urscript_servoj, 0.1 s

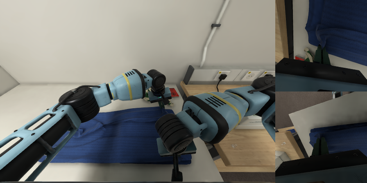R joints 111 28 -102 139 88 -100 110, 275 -157 948, 1 -33 -95, -1 95 -33, 4. L joints 100 -5 -83 63 84 -75 66, 517 -147 947, 0 -32 -95, 0 95 -32, 2. Torso joints 457. Base. Head 0 42. Camera 166 0 1380, 74 0 -67, 0 -100 0
servoj([1.9300, 0.4939, -1.7727, 2.4209, 1.5278, -1.7510, 1.9238]) # right
rq_move(246) # right
servoj([1.7438, -0.0940, -1.4475, 1.0923, 1.4747, -1.3123, 1.1600]) # left
rq_move(249) # left
set_torso([0.457])
set_base([0.000, 0.000, 0.0000])
set_head([0.0011, 0.7316])

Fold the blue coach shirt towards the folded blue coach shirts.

servoj([1.9035, 0.5216, -1.8192, 2.4255, 1.4678, -1.7491, 1.9085]) # right
rq_move(251) # right
servoj([1.7137, -0.1244, -1.4556, 1.0522, 1.4509, -1.2712, 1.1456]) # left
rq_move(250) # left
set_head([-0.0007, 0.7320])
